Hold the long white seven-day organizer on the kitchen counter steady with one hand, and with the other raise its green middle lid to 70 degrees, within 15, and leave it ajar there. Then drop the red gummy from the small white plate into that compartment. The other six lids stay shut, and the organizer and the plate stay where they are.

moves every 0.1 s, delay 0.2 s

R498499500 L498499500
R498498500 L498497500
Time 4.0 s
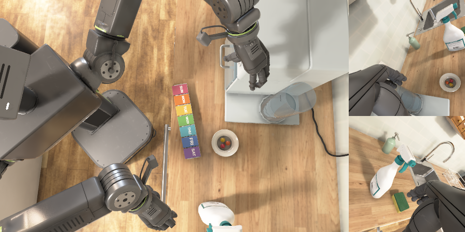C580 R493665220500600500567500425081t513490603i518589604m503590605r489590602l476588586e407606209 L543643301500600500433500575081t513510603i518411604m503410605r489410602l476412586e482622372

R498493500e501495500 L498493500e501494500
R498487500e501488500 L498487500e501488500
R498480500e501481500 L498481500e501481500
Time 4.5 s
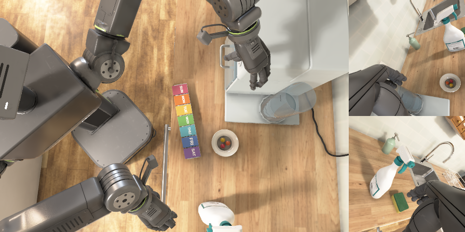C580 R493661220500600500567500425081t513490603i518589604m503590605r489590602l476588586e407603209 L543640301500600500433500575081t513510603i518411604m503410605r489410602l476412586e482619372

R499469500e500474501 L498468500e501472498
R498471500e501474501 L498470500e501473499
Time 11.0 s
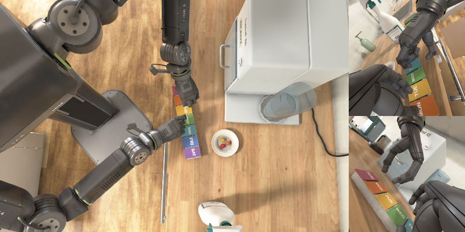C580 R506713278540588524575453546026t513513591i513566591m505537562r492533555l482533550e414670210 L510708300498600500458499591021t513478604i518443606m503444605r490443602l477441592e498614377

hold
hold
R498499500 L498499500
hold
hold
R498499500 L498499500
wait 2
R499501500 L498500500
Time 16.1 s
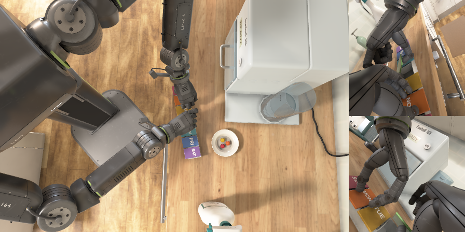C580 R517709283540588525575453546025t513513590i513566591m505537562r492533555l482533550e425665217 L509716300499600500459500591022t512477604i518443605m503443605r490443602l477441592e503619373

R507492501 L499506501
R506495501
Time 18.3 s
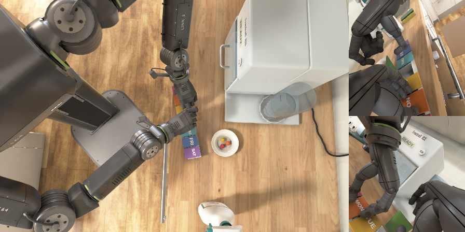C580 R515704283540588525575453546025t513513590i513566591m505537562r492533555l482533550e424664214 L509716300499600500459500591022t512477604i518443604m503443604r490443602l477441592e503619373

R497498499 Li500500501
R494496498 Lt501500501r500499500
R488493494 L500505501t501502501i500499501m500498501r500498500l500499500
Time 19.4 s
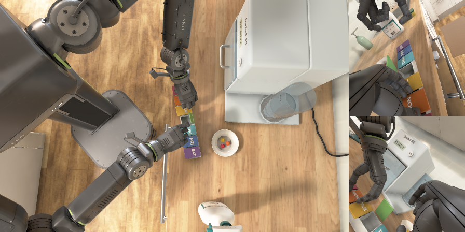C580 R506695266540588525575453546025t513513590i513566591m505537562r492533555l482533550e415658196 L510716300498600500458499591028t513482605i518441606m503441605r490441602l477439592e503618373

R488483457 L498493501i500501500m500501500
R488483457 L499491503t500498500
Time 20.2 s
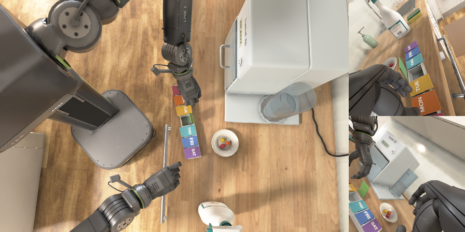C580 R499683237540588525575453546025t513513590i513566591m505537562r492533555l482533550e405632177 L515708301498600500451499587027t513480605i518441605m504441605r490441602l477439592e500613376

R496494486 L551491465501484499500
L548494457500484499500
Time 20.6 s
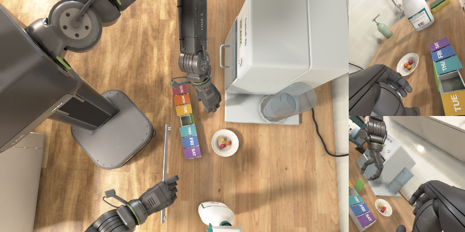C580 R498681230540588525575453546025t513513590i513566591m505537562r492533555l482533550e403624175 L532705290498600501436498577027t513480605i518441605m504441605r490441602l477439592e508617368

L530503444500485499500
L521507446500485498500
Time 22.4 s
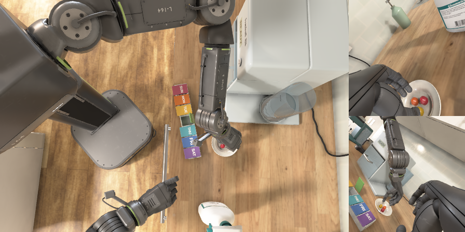C580 R497681231540588525575453546025t513513590i513566591m505537562r492533555l482533550e403624175 L546712260499600501416499554027t513480605i518441605m504441605r490440602l477439592e523632340

hold
Lt499503501i499496501m500504498r500501500
Lt500510501i498489501m500514489r500511494l501504499
Lt500520501i497478501m501522474r501522480l503518491
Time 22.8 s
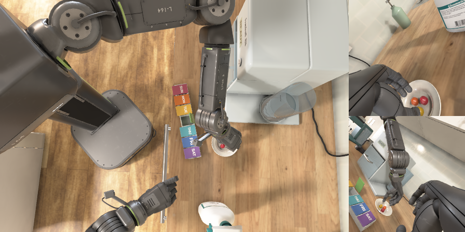C580 R497681231540588525575453546025t513513590i513566591m505537562r492533555l482533550e403624175 L546712260499600501416499554028t513482605i517439606m504443604r490441602l477439592e523632340

Lt501522499i496478499m501519466r502525462l506529474
Lt500521498i497483498m501509472r501516463l505524465
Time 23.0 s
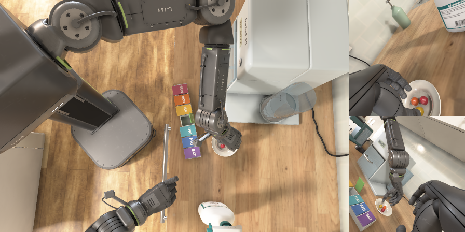C580 R497681231540588525575453546025t513513590i513566591m505537562r492533555l482533550e403624175 L546712260499600501416499554034t513489606i516430607m504454594r490451596l478445590e523632340

Li498490497m501500484l502510469
Lm500501493r501499489l500501482
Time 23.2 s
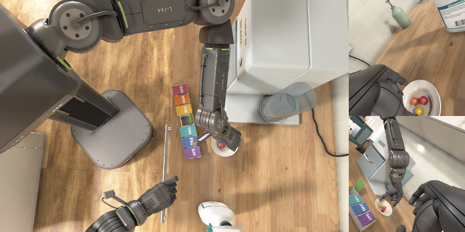C580 R497681231540588525575453546025t513513590i513566591m505537562r492533555l482533550e403624175 L546712260499600501416499554050t513503605i514416606m505464571r491467568l482467569e523632340

Lt500503499m500500495l500500494
Lr500499497l500500498
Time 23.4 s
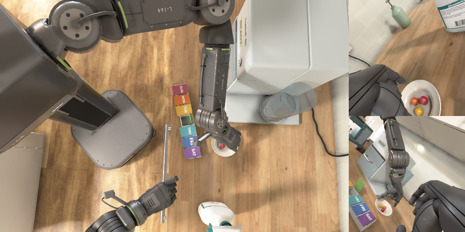C580 R497681231540588525575453546025t513513590i513566591m505537562r492533555l482533550e403624175 L546712260499600501416499554059t513509604i513412604m505463565r492467558l482467552e523632340

Lt500494501i500503501l500500498
Lt500488501i500509501
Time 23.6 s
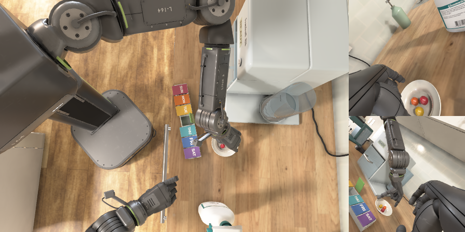C580 R497681231540588525575453546025t513513590i513566591m505537562r492533555l482533550e403624175 L546712260499600501416499554061t513510603i513411604m505463563r492466557l482468552e523632340

Lt500484501i500511501r500500499
Lt500488500i500511500
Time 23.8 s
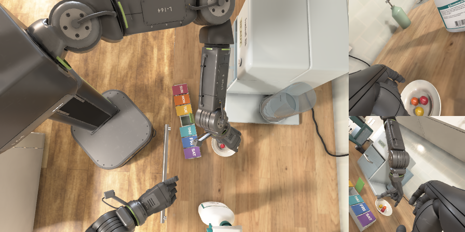C580 R497681231540588525575453546025t513513590i513566591m505537562r492533555l482533550e403624175 L546712260499600501416499554049t513502605i513417605m505463562r491466556l482468550e523632340

Lt500489500i500512500
Lt500487500i500513500
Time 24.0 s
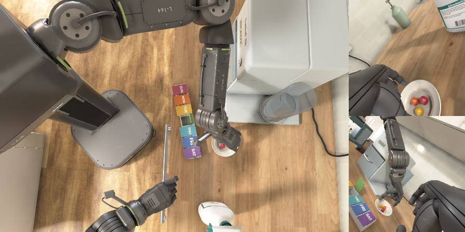C580 R497681231540588525575453546025t513513590i513566591m505537562r492533555l482533550e403624175 L546712260499600501416499554040t513496605i513422605m505463562r492466556l482468550e523632340

Lt500492500i500513500
Li500511500
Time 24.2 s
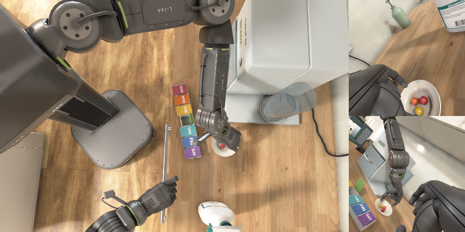C580 R497681231540588525575453546025t513513590i513566591m505537562r492533555l482533550e403624175 L546712260499600501416499554031t513490605i513430605m505463562r492466555l482468550e523632340

Lt500499500i500505500
Lt500498500i500504500
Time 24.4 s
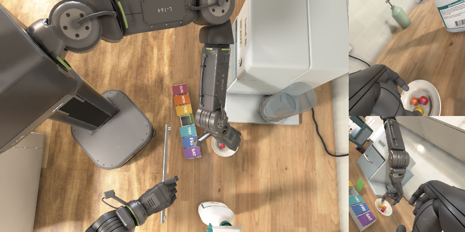C580 R497681231540588525575453546025t513513590i513566591m505537562r492533555l482533550e403624175 L546712260499600501416499554022t513485605i513438605m505463562r492466555l482468550e523632340

Lt500497500
Lt500496500
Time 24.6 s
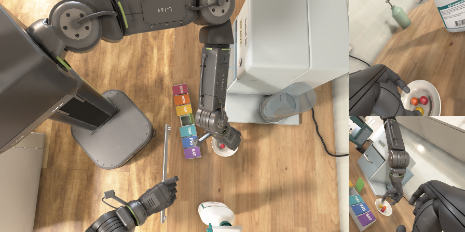C580 R497681231540588525575453546025t513513590i513566591m505537562r492533555l482533550e403624175 L546712260499600501416499554020t513484605i513440605m505463562r492466555l482468550e523632340

Lt500499500
Lt500498500
Li500501500
L499500499m500500499r500500499l501499499
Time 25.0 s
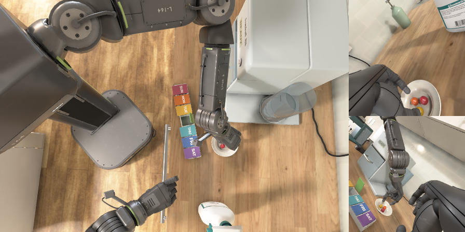C580 R497681231540588525575453546025t513513590i513566591m505537562r492533555l482533550e403624175 L546712260499600501416499554017t513482605i513441605m505463562r492466555l482468550e523632340

L499501498t500498500m501500500r500500499l501500500
L499502498t499499500i499500500r500500501
L499502498m500500501r500500501
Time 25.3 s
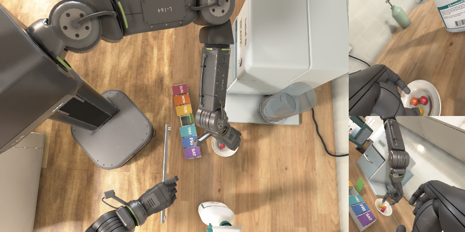C580 R497681231540588525575453546025t513513590i513566591m505537562r492533555l482533550e403624175 L546712260499600501416499554016t513481605i513441605m505463562r492466555l482467550e523632339

L499502498499500499500
L499502498
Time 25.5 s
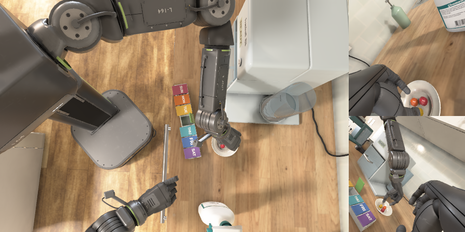C580 R497681231540588525575453546025t513513590i513566591m505537562r492533555l482533550e403624175 L547713260499600501416499554015t512480605i513441605m506463562r492466556l483468550e523632339

L499502498
L499502498
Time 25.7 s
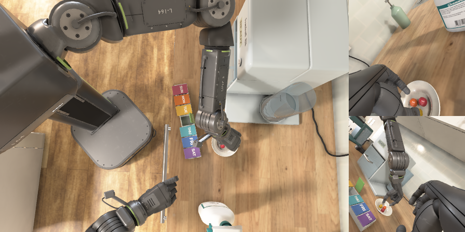C580 R497681231540588525575453546025t513513590i513566591m505537562r492533555l482533550e403624175 L547714259500600500416500554015t512480605i512441605m505463562r492466556l483468550e523633339

L499502498
L499503498
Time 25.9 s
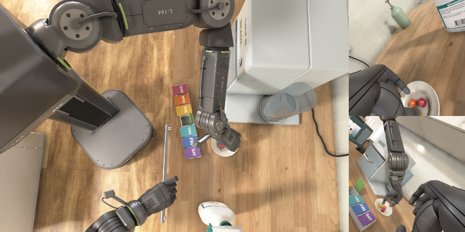C580 R497681231540588525575453546025t513513590i513566591m505537562r492533555l482533550e403624175 L547714259500600500416500555015t512480605i512441605m505463562r492466556l483468550e523633338

L499505498
L499508498
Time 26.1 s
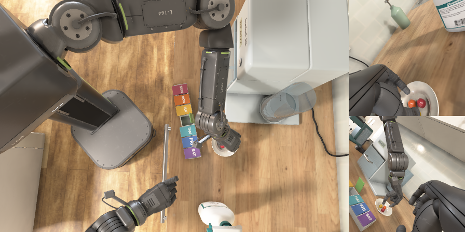C580 R497681231540588525575453546025t513513590i513566591m505537562r492533555l482533550e403624175 L547715258500600500416500554015t512480605i512441605m505463562r492466556l483468550e523633338

L499511499e502503492
L499512499
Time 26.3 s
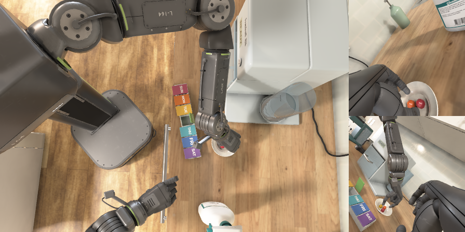C580 R497681231540588525575453546025t513513590i513566591m505537562r492533555l482533550e403624175 L547716258500600500416500554015t512480605i512441605m505463562r492466556l483468550e523634337

L499512500
L499510500
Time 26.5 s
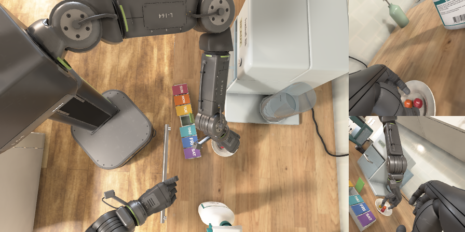C580 R497681231540588525575453546025t513513590i513566591m505537562r492533555l482533550e403624175 L547718258500600500416500554015t512480605i512441605m505463562r492466556l483468550e524635336

L498508500
L498505500
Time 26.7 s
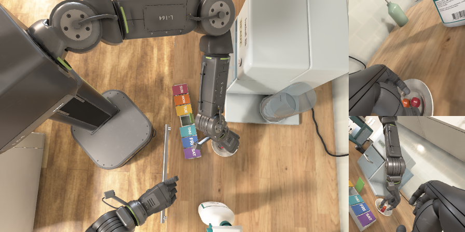C580 R497681230540588525575453546025t513513590i513566591m505537562r492533555l482533550e403624175 L547721258500600500416500554015t512480605i512441605m505463562r492466556l483468550e524636335

hold
Lt501500500
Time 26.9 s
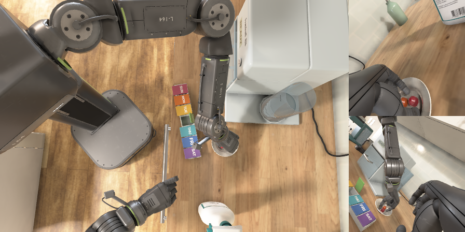C580 R497681231540588525575453546025t513513590i513566591m505537562r492533555l482533550e403624175 L547722258500600500416500554015t512480605i512441605m505463562r492466556l483468550e524636334

Lt501501500
hold
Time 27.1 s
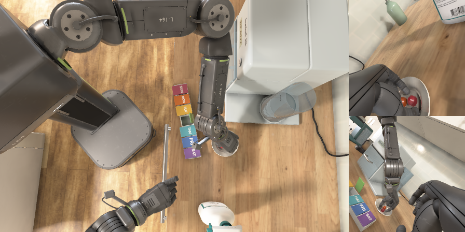C580 R497681231540588525575453546025t513513590i513566591m505537562r492533555l482533550e403624175 L547722258500600500416500554015t512480605i512441605m505463562r492466556l483468550e524636334

hold
Lt500495500i500505500
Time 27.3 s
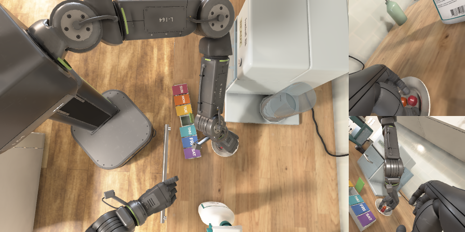C580 R497681231540588525575453546025t513513590i513566591m505537562r492533555l482533550e403624175 L547722258500600500416500554015t512480604i512441605m505463562r492466556l483468550e524636334

hold
Lt500495500i500505500
Lt500496500i500505500
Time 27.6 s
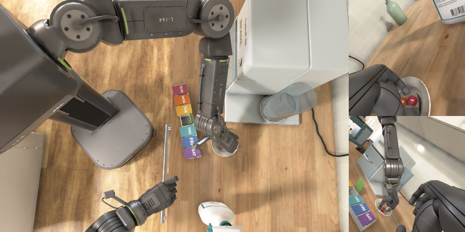C580 R497681231540588525575453546025t513513590i513566591m505537562r492533555l482533550e403624175 L547722258500600500416500554013t512478605i512443605m505463562r492466556l483468550e524636334

Lt500496500i500505500
Lt500499500i500502500
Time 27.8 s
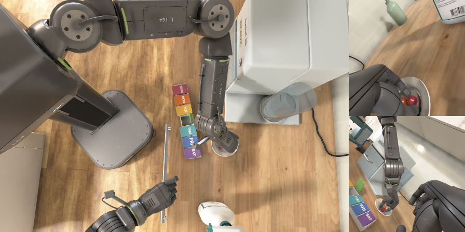C580 R497681231540588525575453546025t513513590i513566591m505537562r492533555l482533550e403624175 L547722258500600500416500554008t512475604i513446605m505463562r492466556l483468550e524636334

Lt501494498i501506498m500500498r500500498l500499499
Lm500500497l500500498
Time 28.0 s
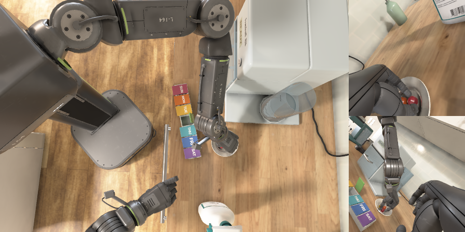C580 R497681231540588525575453546025t513513590i513566591m505537562r492533555l482533550e403624175 L547722258500600500416500554006t513474605i513448606m505463563r492466556l483468550e524636334

Lt501493498i501506498r500500497
Lm500500497l500500498
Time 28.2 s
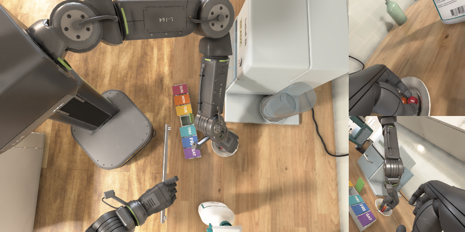C580 R497681231540588525575453546025t513513590i513566591m505537562r492533555l482533550e403624175 L547722258500600500416500554004t513473604i513449605m505463562r492466555l482467550e524636334

Lt500494499m500500497r500500498l500500498
Lr500500498
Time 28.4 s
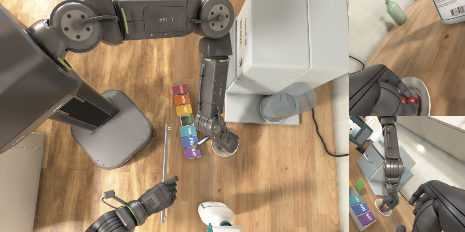C580 R497681231540588525575453546025t513513590i513566591m505537562r492533555l482533550e403624175 L547722258500600500416500554004t513472604i513450605m505463559r492466553l482467548e524636334

hold
Lm500500498r500499498l500499498
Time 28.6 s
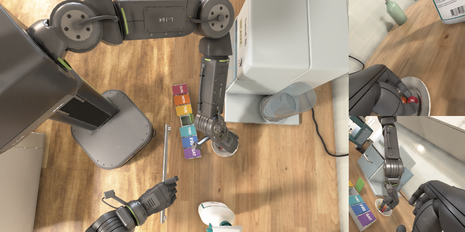C580 R497681231540588525575453546025t513513590i513566591m505537562r492533555l482533550e403624175 L547722258500600500416500554003t513472604i513450605m505463558r492466552l482467547e524636334

hold
L499497500
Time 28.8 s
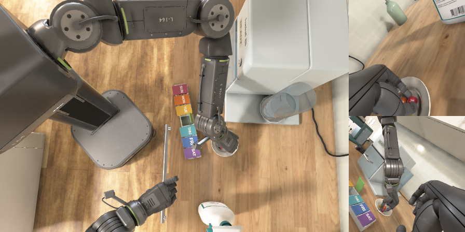C580 R497681231540588525575453546025t513513590i513566591m505537562r492533555l482533550e403624175 L547722258500600500416500554003t513472604i513450605m505463556r492466550l482466545e524636334

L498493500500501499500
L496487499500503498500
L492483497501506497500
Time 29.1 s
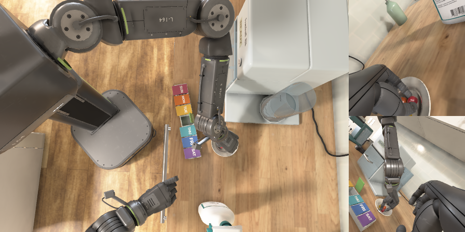C580 R497681231540588525575453546025t513513590i513566591m505537562r492533555l482533550e403624175 L547721258500600500416500555003t513472604i513450605m505463556r492466550l482466545e524636335

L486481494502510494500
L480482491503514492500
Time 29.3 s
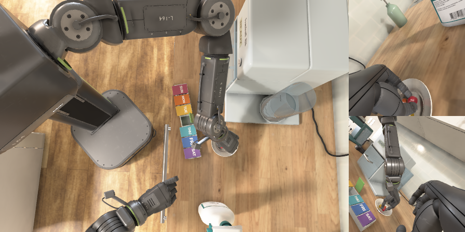C580 R497681231540588525575453546025t513513590i513566591m505537562r492533555l482533550e403624175 L546718257503600500419502558001t513470604i513451605m505463556r492466550l482466545e524635336

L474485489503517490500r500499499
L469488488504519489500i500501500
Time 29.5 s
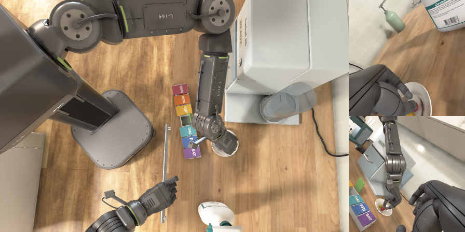C580 R497681231540588525575453546025t513513590i513566591m505537562r492533555l482533550e403624175 L542715256508600502424505565000t513467603i514454604m505463556r492466550l482466545e524634336

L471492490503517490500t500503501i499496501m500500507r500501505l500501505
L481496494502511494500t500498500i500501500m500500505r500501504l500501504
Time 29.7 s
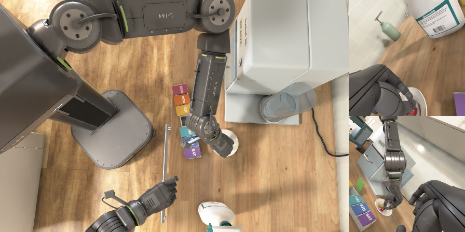C580 R497681231540588525575453546025t513513590i513566591m505537562r492533555l482533550e403624175 L539713254513599503430507571000t513467603i514454604m505463556r492465550l482466545e524634336

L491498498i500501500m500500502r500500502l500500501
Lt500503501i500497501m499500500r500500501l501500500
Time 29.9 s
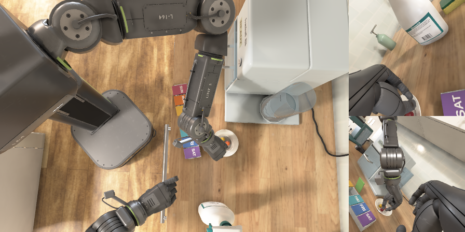C580 R497681230540588525575453546025t513513590i513566591m505537562r492533555l482533550e403624175 L535712253518598503437510577000t513468604i514452604m505463560r492466553l482467548e524635336

Li500496501m500500502r500500502l501500501
Lt500506501i499495501m500500502
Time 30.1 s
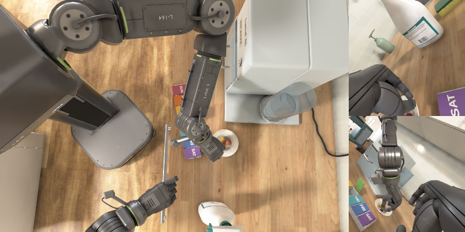C580 R497681231540588525575453546025t513513590i513566591m505537562r492533555l482533550e403624175 L534712253519598503438510578000t513466603i514454604m505463560r492466553l482467548e524635336

L501499502500499501500t500509501i499492501m500500502
L504498504499497502500t500510500i499491500l500500501
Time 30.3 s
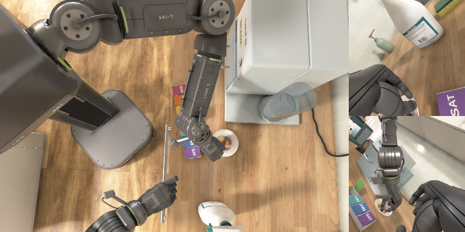C580 R497681231540588525575453546025t513513590i513566591m505537562r492533555l482533550e403624175 L534712253518598503438510578002t513471604i513450605m505463562r492466555l482467549e524635336

L511498509498494505500
L517498515498491508500
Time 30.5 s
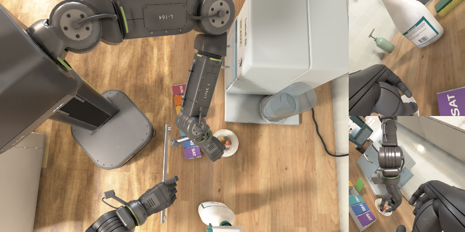C580 R497681231540588525575453546025t513513590i513566591m505537562r492533555l482533550e403624175 L535712253518598503437509577009t513476605i513445605m505463562r492466555l482467550e524635336

L522499519497489510500
L523500520497489511500
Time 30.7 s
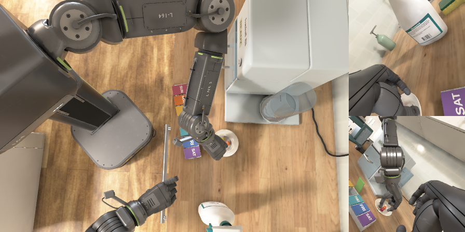C580 R497681230540588525575453546025t513513590i513566591m505537562r492533555l482533550e403624175 L538712255513599502433507574015t513480604i513442605m505463562r492466555l482467550e523633338

L519501516498491509500
L514501512499493507500
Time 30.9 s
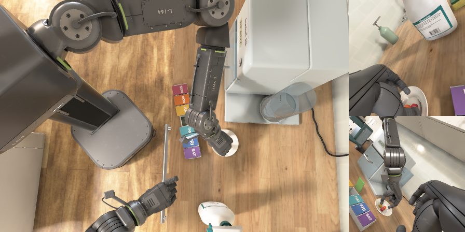C580 R497681231540588525575453546025t513513590i513566591m505537562r492533555l482533550e403624175 L542712258506600501428504569015t513480604i513442605m505463562r492466555l482467550e523632341

L507501506
L502500503
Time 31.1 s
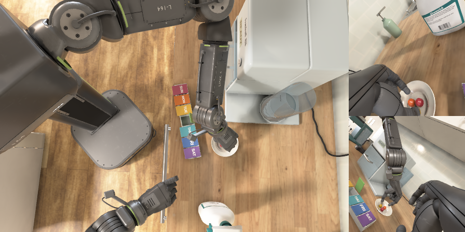C580 R497681231540588525575453546025t513513590i513566591m505537562r492533555l482533550e403624175 L545712261501600500425501566015t513480604i513441605m505463562r492466555l482467550e522631342

hold
hold
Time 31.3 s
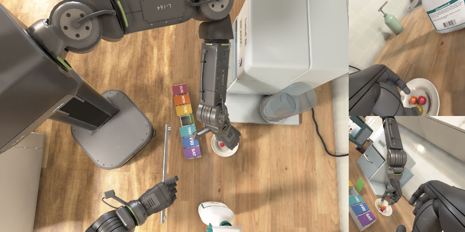C580 R497681230540588525575453546025t513513590i513566591m505537562r492533555l482533550e403624175 L546713261500600500424500565015t513480604i513441605m505463562r492466555l482467550e522631342

L499501500
L499504498500499500500
L500509496
